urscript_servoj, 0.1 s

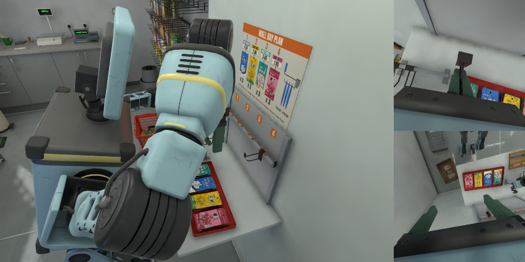R joints 168 42 -101 92 -44 116 -124, 352 -241 1372, 0 1 -100, 0 100 1, 110. L joints 91 45 -81 118 45 -83 -107, 523 188 955, 54 2 -84, 1 -100 -1, 3. Torso joints 463. Base. Camera 207 -622 1674, 24 77 -59, 96 -29 0
servoj([2.9312, 0.7353, -1.7669, 1.6032, -0.7631, 2.0209, -2.1559]) # right
rq_move(0) # right
servoj([1.5799, 0.7895, -1.4093, 2.0655, 0.7838, -1.4521, -1.8620]) # left
rq_move(247) # left
set_torso([0.463])
set_base([0.000, 0.000, 0.0000])

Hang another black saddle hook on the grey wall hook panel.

servoj([2.9313, 0.7360, -1.7669, 1.6042, -0.7628, 2.0203, -2.1554]) # right
servoj([1.6431, 0.6587, -1.3819, 1.9989, 0.8335, -1.5371, -1.8462]) # left
rq_move(254) # left
